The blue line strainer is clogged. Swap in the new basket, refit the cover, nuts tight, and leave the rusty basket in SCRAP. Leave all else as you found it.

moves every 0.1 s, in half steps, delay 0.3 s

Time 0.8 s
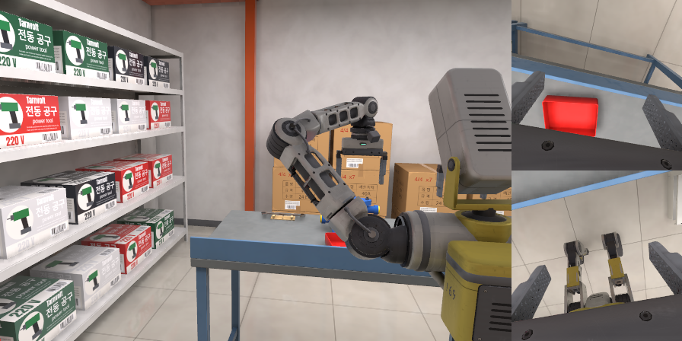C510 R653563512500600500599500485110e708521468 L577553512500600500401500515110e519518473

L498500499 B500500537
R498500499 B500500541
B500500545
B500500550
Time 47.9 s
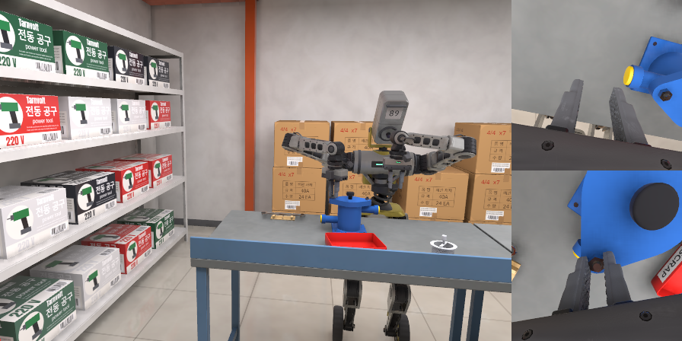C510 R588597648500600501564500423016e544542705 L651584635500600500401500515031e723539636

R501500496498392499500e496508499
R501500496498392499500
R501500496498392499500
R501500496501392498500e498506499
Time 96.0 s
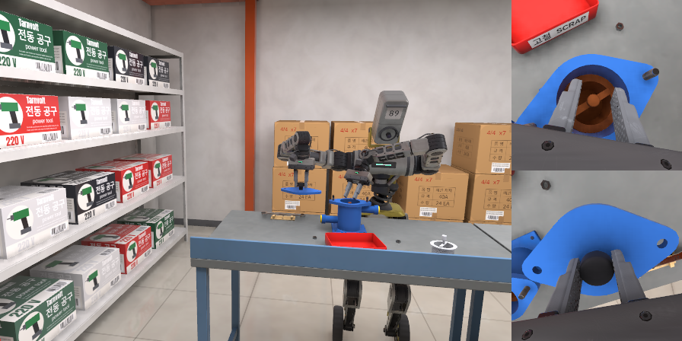C510 R551586646501600500405501533033e538555713 L605598643456578455428500570034e694537642

L502518501
hold
hold
L500498500500500500466
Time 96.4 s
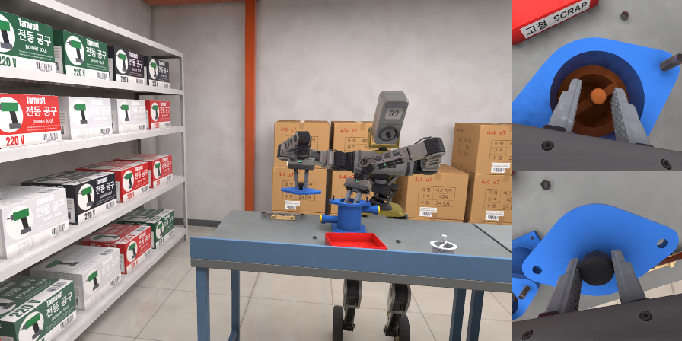C510 R551586646501600500405501533033e538555713 L605607644456578455428500570034e691540641

hold
hold
hold
hold
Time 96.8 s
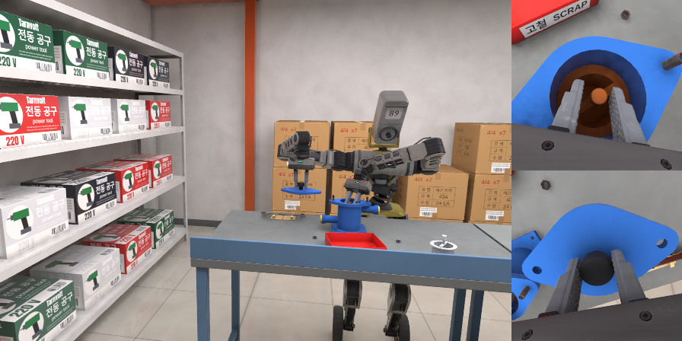C510 R551586646501600500405501533033e538555713 L605608643456578455428500570016e691541641

hold
L502482501
L502462501
L500438500
L500420500
L501406502
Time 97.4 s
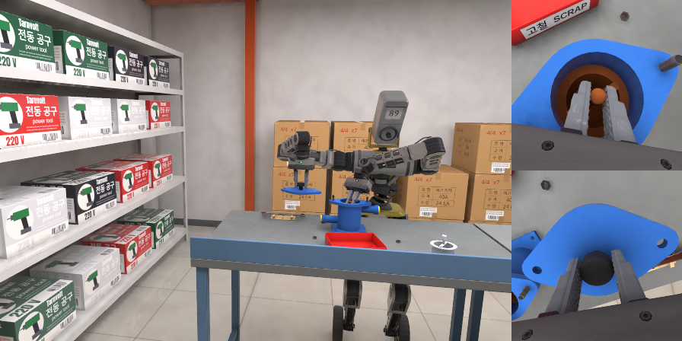C510 R550586645501600500405501533033e538555713 L605605643456578455428500570015e692540641

L502402501
L502406501
L500416500e511466518
L500438492
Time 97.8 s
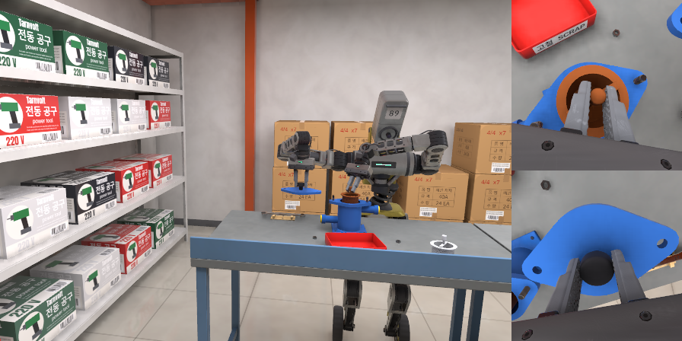C510 R551586645501600500405501533033e538555713 L605587644456578455428500570015e695533643

L499462481499498502500
L499480462
L500492446500498500500
L498504430500496500500
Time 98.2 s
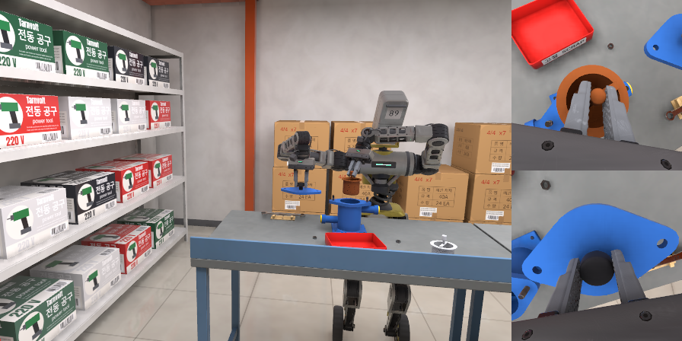C510 R551586646501600500405501533033e538555713 L605571642456578455428500570015e698527646

L497512420
L499518414498496499500e503524484
L499526412e500526485
L499538414499498502500e497534482
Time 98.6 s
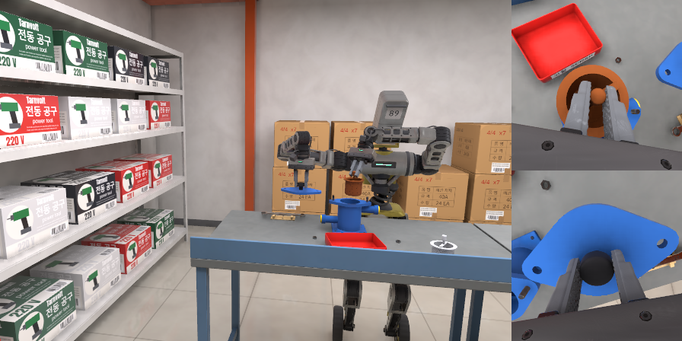C510 R551586646501600500405501533033e538555713 L604571629457578454427500568015e699529644

L499548414499496502500
L498554416
L497558420500498500500
L499560429500496500500
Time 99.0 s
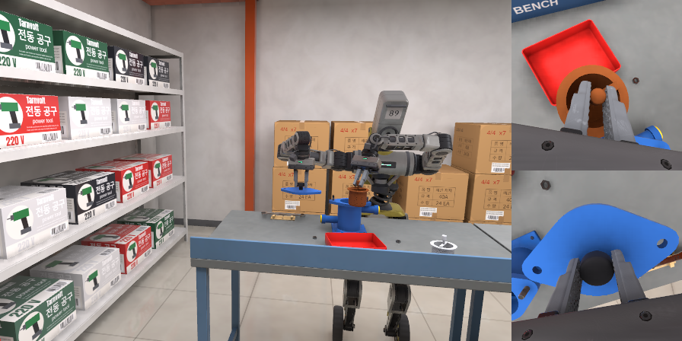C510 R550586646501600500405501533033e538555713 L604578609458578453425500566015e699536640

L500558439
L500548460498498501500
L499538477
L500520492
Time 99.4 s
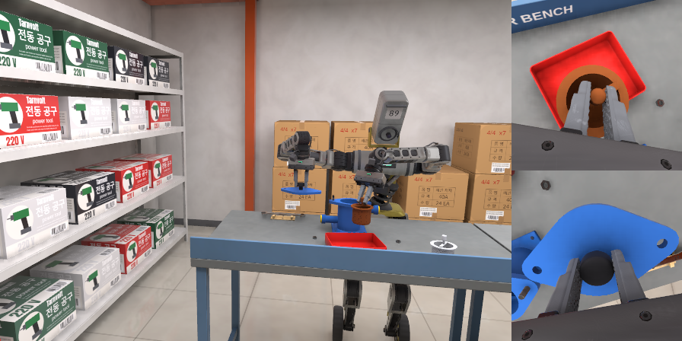C510 R551586645501600500405501533033e538555713 L603591592460578452423500564015e696547637

L500506500
L501498502
hold
L502500501
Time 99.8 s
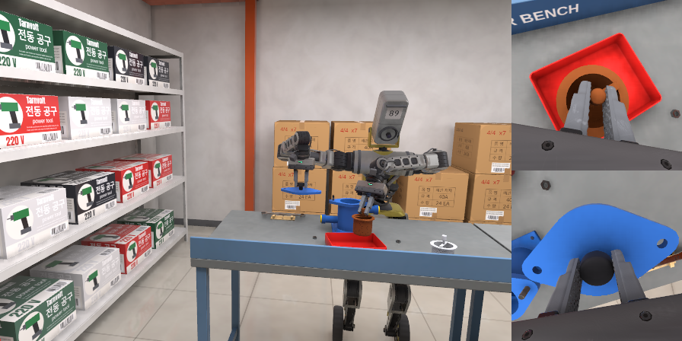C510 R550586645501600500405501533033e538555713 L603599587460578451423500564015e694553636

L500518500e496500501
L500540500500498500500
L501554502
L501558502
L502546501
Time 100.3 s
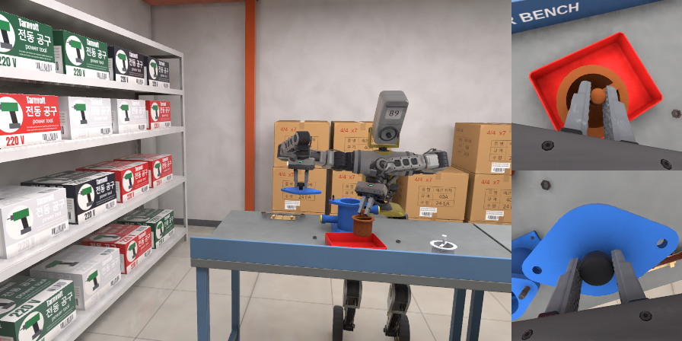C510 R551586646501600500405501533033e538555713 L603601587460578451423500564015e694553636

L500528500500500500519
L502512501
hold
hold
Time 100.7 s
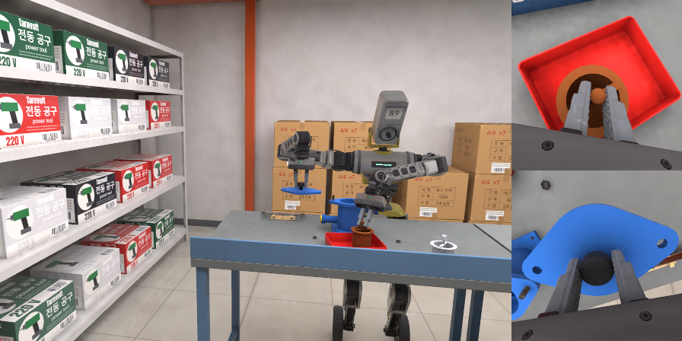C510 R551586645501600500405501533033e538555713 L603612587460578451422500563015e694559635

hold
hold
L500482500
L500464500
L502452501
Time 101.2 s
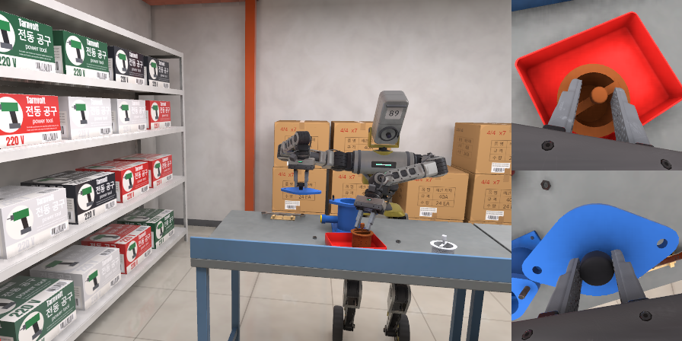C510 R551586646501600500405501533033e538555713 L603614587460578451422500563034e693560635

L502448501
L509458497502498501500
L519470491502492499500
L539482482502488499500
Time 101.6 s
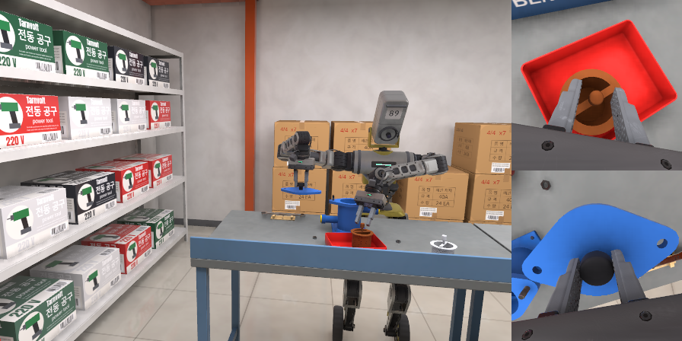C510 R551586646501600500405501533033e538555713 L603608587460578451422500563034e694557635

L556488475502484499500e533482493
L572492468502482499500e544478492
L582496462502482499500
L587498460503482497500
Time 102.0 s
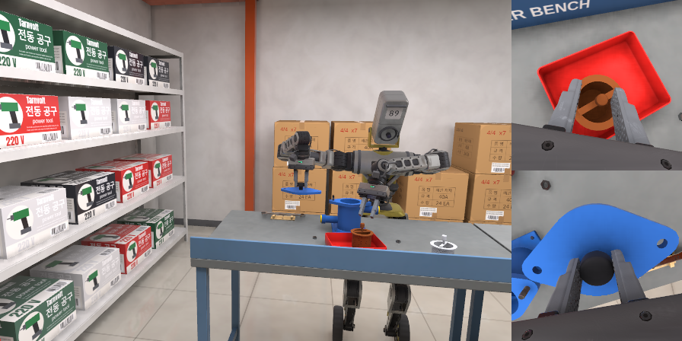C510 R550586646501600500405501533033e538555713 L608601585463579450419500559034e697553635

L587500460503482497500
L587502461502484499500
L587502461502484499500
L587502461502482499500e546496499
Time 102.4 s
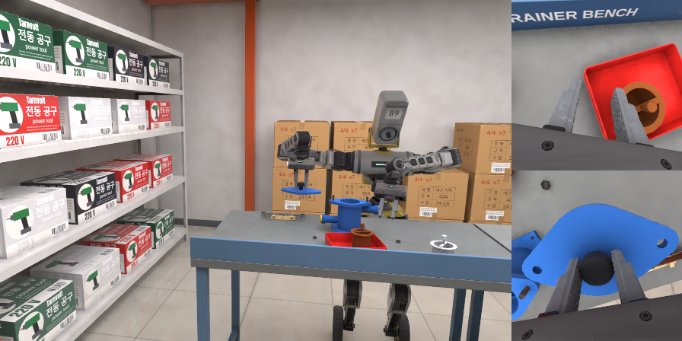C510 R551586646501600500405501533033e538555713 L625600577472580447412500547034e708550633

L587502461502482499500e544496501
L587502461504482499500e541500502
L585502461504482499500
L575500466502482499500
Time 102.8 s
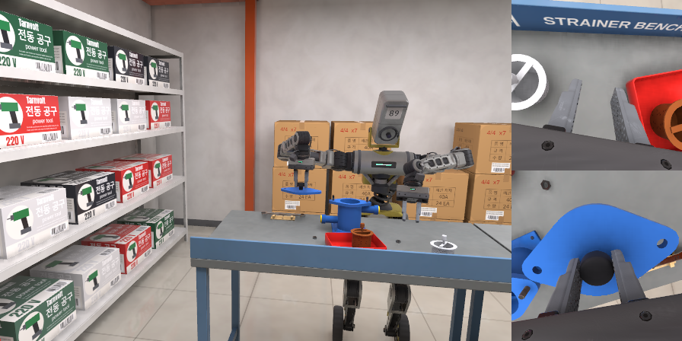C510 R551586646501600500405501533033e538555713 L645600568480581446406500535034e719550632

L563502473502484499500
L543502482502486499500
L526502489502490499500
L512500495
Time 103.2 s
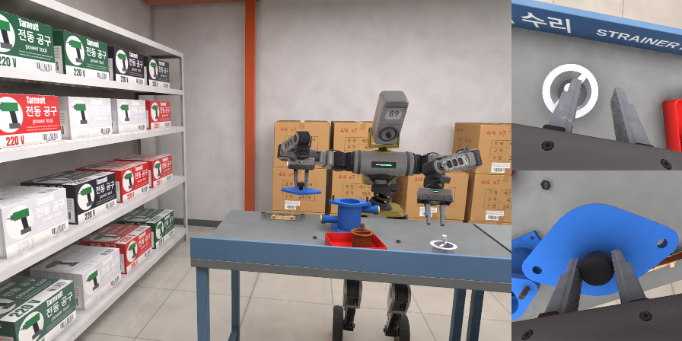C510 R551586646501600500405501533033e538555713 L663601560487583446402500522034e728551633

L504500499500498500500
hold
hold
L498516501
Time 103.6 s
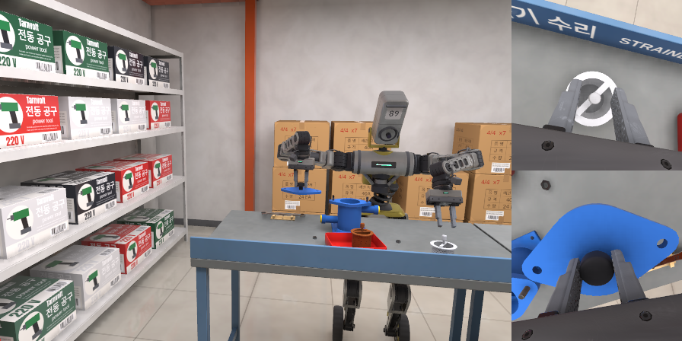C510 R550586646501600500405501533033e538555713 L669601557492584446401500515034e729552633

L493536502
L495548503
L498546501e497514497
L502540501
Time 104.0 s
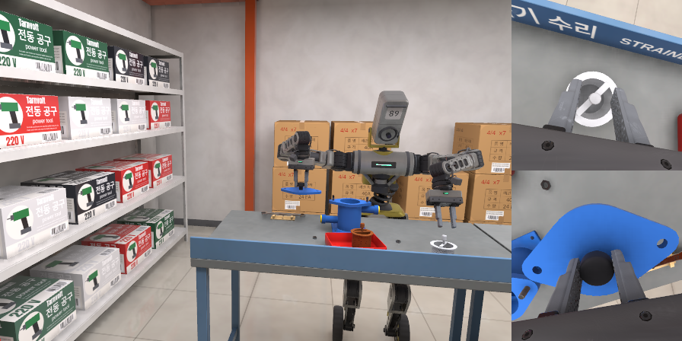C510 R551586646501600500405501533033e538555713 L669602557492584446401500514034e729552633

L500530500
L500518500
hold
hold
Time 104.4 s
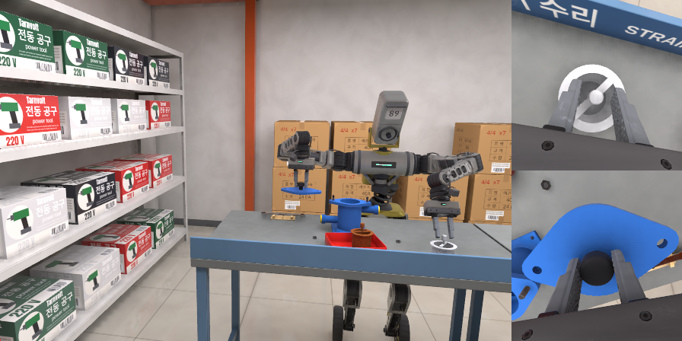C510 R551586646501600500405501533033e538555713 L668612557492584446401500514034e728556632

hold
L502500501
L502500501500500500466
hold
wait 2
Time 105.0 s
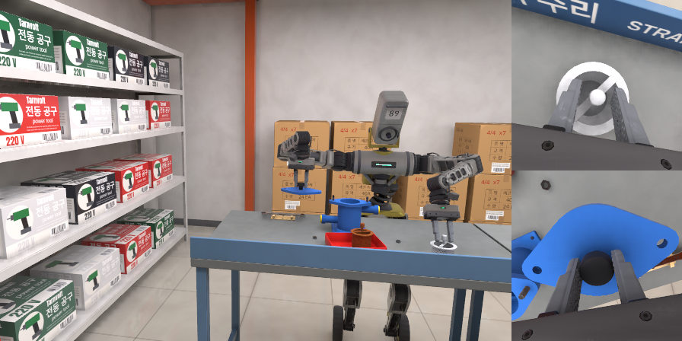C510 R551586646501600500405501533033e538555713 L668615557492584446401500514034e728557632

L502492501
L502482501
L499470502
L499464502
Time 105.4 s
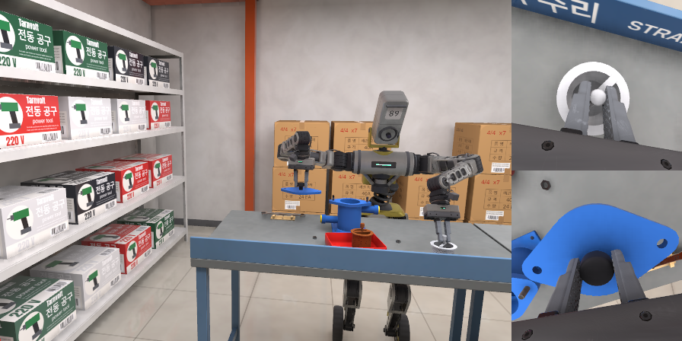C510 R551586646501600500405501533033e538555713 L668615557492584446401500514015e728557632

L498460506500502500500
L493458510500504500500
L482456526500508500500
L468456543499512502500
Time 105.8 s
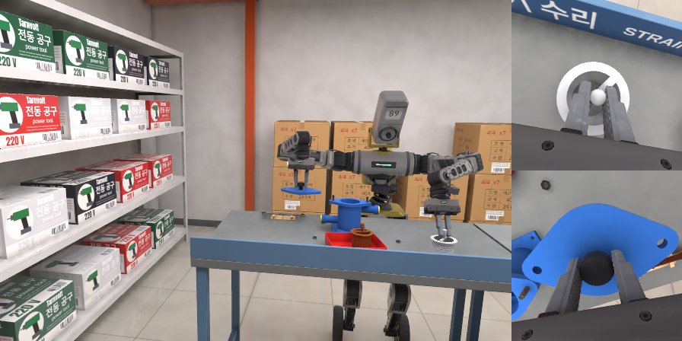C510 R550586646501600500405501533033e538555713 L668609557492584446401500514015e728555632

L460456557499514502500e504468507
L451456571500516500500e501462511
L445456579500516500500
L442454581500514500500
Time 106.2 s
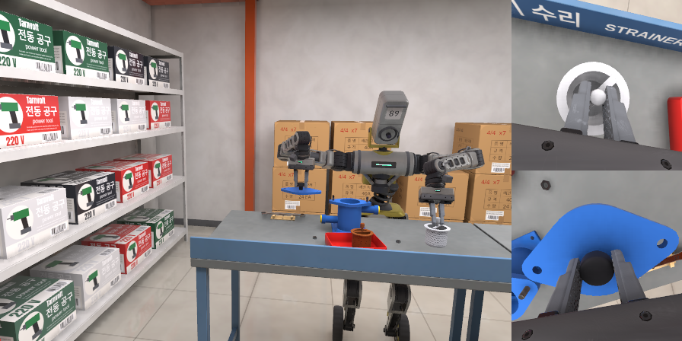C510 R551586645501600500405501533033e538555713 L663599564488584447402500522015e730551633

L443454579500514500500
L443456579500514500500
L445458579500514500500
L445456579500516500500e471466512
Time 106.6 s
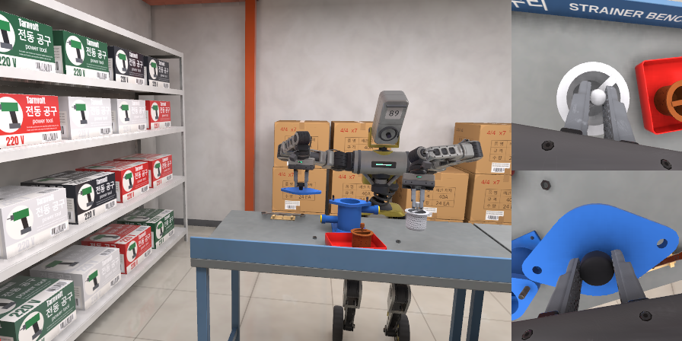C510 R551586645501600500405501533033e538555713 L650589581482584448406500533015e729543635

L443456579500516500500e466466515
L444460581500514500500e462470514
L444462581500514500500e462472516
L445464579500514500500e459474517
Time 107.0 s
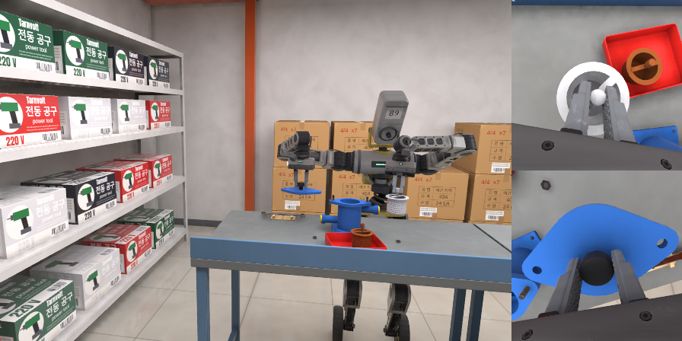C510 R551586645501600500405501533033e538554713 L638580599476584451410500544015e723536637

L445470579500514500500e457480516
L443478579501516502500e455482518
L443486579502516501500
L445490579500514500500
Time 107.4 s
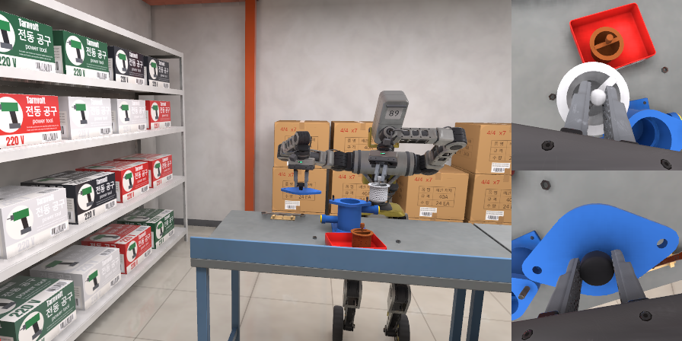C510 R551586646501600500405501533033e538555713 L625572617472584454415501553015e714530641

L448494574499514502500
L456502564499514502500
L468510549500514500500
L480520532500510500500
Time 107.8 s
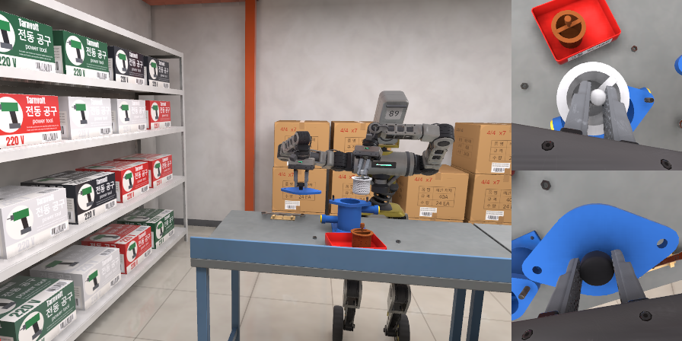C510 R550586646501600500405501533033e538555713 L612569634466584457422500562015e703527645

L488538517500506500500e490508497
L496558507e494514492
L502570501e496522486
L502576499e494528486
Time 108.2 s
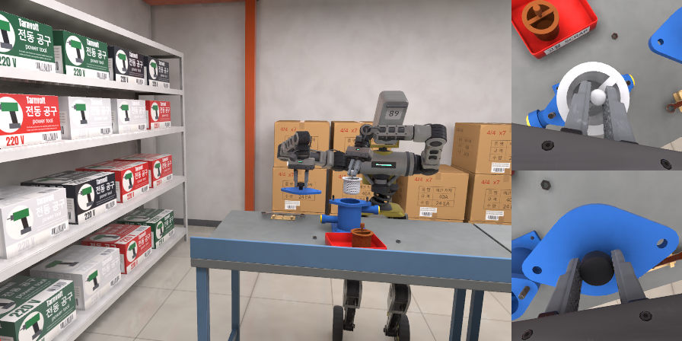C510 R551586646501600500405501533033e538555713 L605573643462584461428500569015e696527647

L502570501e493526488
L501556502e492520491
L501534502
L502512501
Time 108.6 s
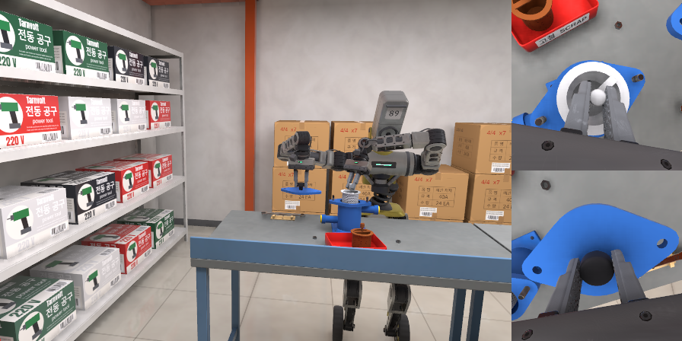C510 R551586646501600500405501533033e538555713 L605589644462584461428500569015e694532644

L502502501
hold
hold
L502500501
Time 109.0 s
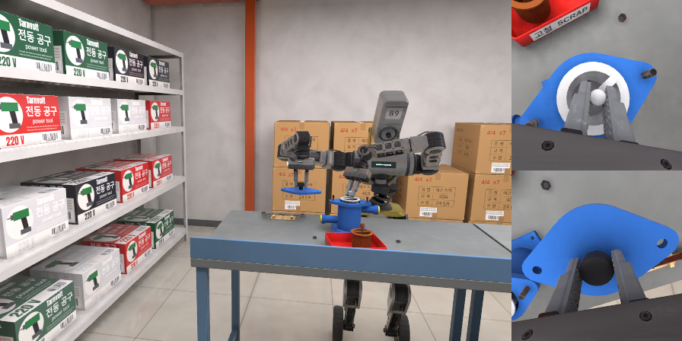C510 R551586645501600500405501533033e538555713 L605595644462584461428500569015e693535643

L502506501
L500510500
L499510502
L499508502
L502508501
L502510501
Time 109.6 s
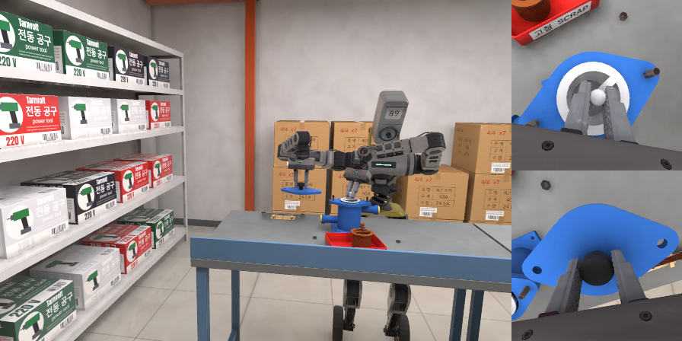C510 R551586646501600500405501533033e538555713 L605597644463584461428500569015e693535643

L502510501
L502510501
L502510501
L502510501
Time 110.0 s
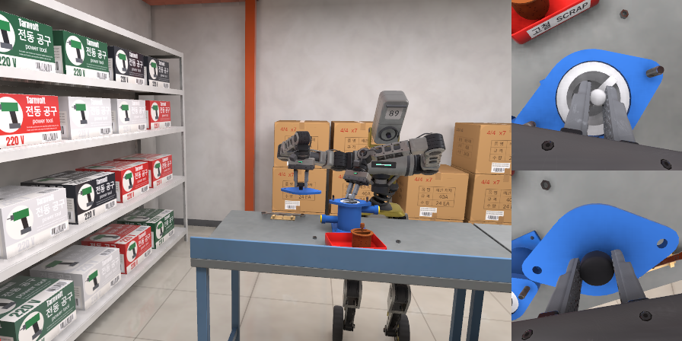C510 R551586646501600500405501533033e538555713 L605599644462584461428500569015e692537643

L499510502
L499508502
L502508501
L502510501
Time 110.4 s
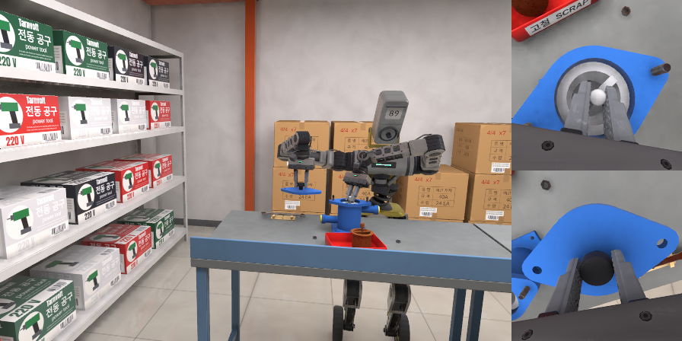C510 R551586646501600500405501533033e538555713 L605602644462584461428500569015e692538642

L500510500
L500510500
L502510501
L501510502
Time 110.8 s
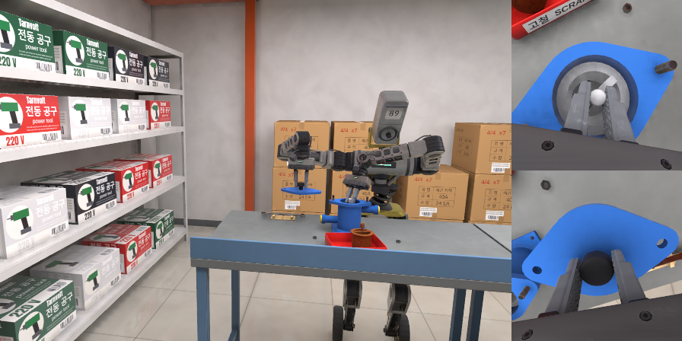C510 R551586646501600500405501533033e538555713 L605604644462584461428500569015e691539642

L501510502
L502508501
L502506501
hold
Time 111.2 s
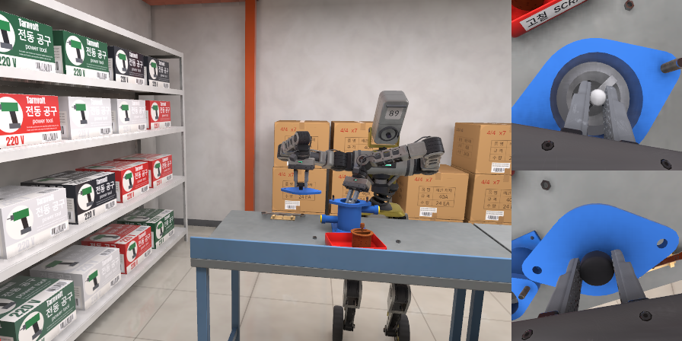C510 R551586646501600500405501533033e538555713 L605607644462584461428500569015e691540642

hold
L500500500500500500516
hold
hold
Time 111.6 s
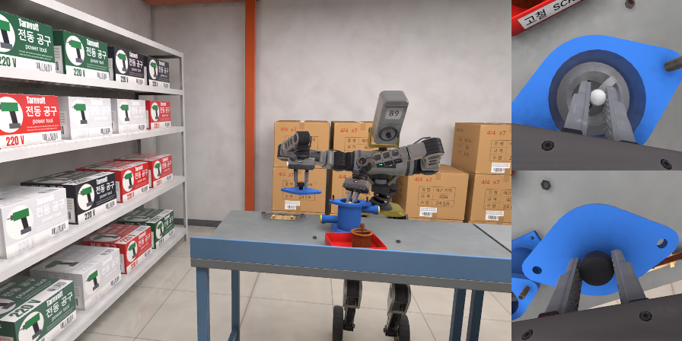C510 R551586646501600500405501533033e538555713 L605608644462584461428500569015e690541641

L502500501
L502494501
L502478501
L500456500
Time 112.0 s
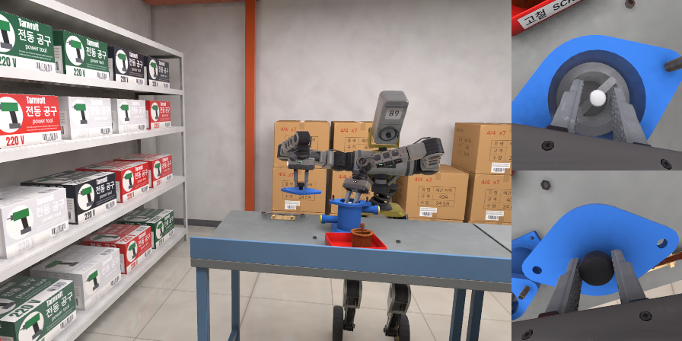C510 R551586646501600500405501533033e538555713 L605608644462584461428500569031e690541641

L500432500e514466510
L502424499502496501500e512462514
L507438496502484499500
L515462492506468495500
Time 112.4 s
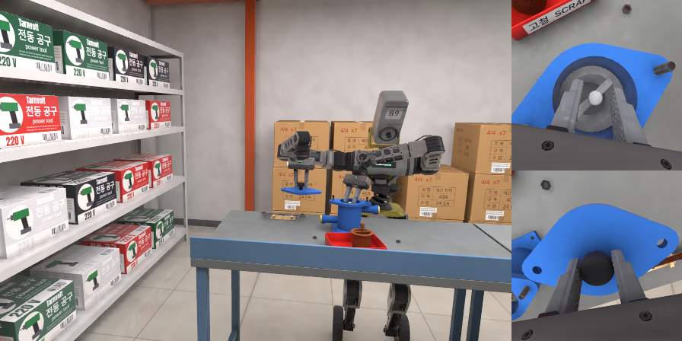C510 R551586646501600500405501533033e538555713 L605602644462584461428500569031e691539642

L522478484508452494500
L530488476510442495500
L538496472510438495500
L541500468512438495500e491494508
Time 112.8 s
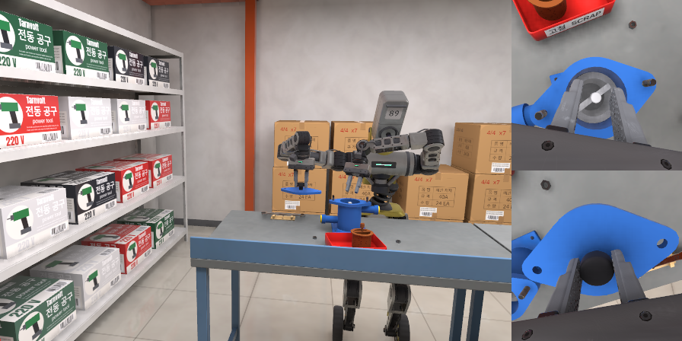C510 R551586646501600500405501533033e538555713 L607590642471586458417500556031e692532645

L541504468511438497500
L542506471511438499500
L540508472512440502500
L540508470511440503500
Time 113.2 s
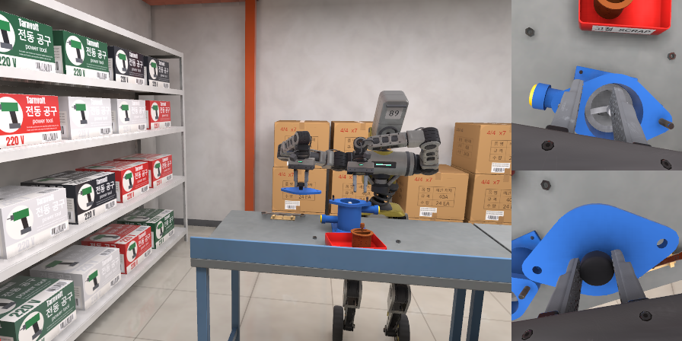C510 R551586645501600500405501533033e538555713 L615589635495590458401500511031e689530647

L540510472511438503500e507508492
R504494501 L537510474511438503500e509508492
R515492500500498500500 L535512473511438505500e514512488
R532490499500496500500 L536514471510440509500e520514483
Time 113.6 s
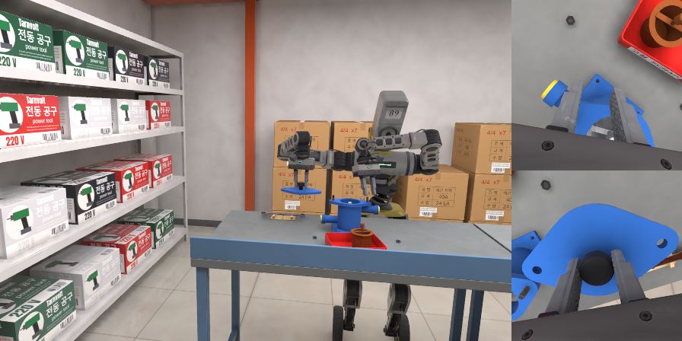C510 R551586646501600500405501533033e538555713 L624591629512594468407499464031e690533646

R552490499500494500500 L536516471508440509500e524512484
R571490499500492500500 L535516473508438509500e526514483
R589490497500492500500 L533518472507438511500e530514482
R601490497500494500500 L532520470505440512500e534512483
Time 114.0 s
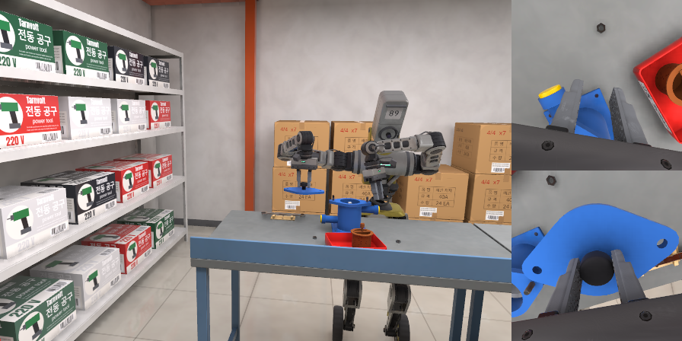C510 R555586645501600500405501531033e538554712 L632594623518597483433500425031e693535643

R605490498500494500500 L531522472503440511500e536512484
R605492498500492500500 L531526472502438513500e538510484
R603494498500492500500 L531532472500438513500e542512486
R597496498500492500500 L530538471498438512500
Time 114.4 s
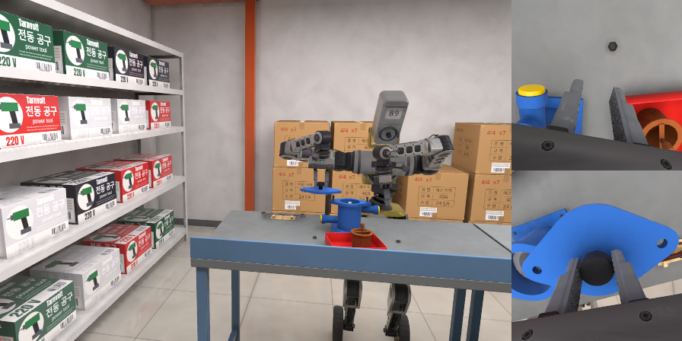C510 R576585645501600500403501526033e541552706 L639598616515599496475500403031e699538639

R584498498498492499500 L525548474498440512500
R567502499500494500500 L519558479497444511500
R544508499501496498500 L512562487498456508500
R523510499501496498500 L507558492496470505500e509520492
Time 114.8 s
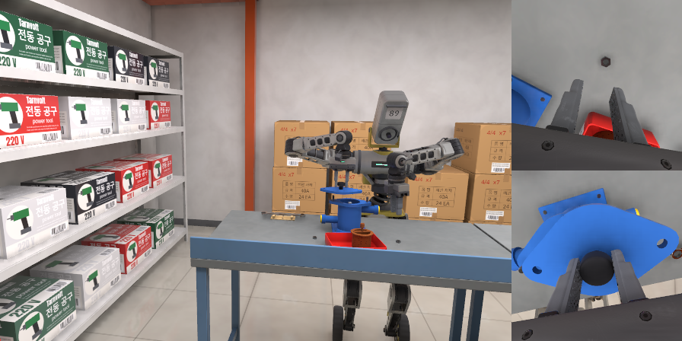C510 R598585645500600500402500520033e546547695 L646606610506600501523500403031e708541636

R508504500 L501552496e499514496
R502496501 L500540500
L499520502500500500500
hold
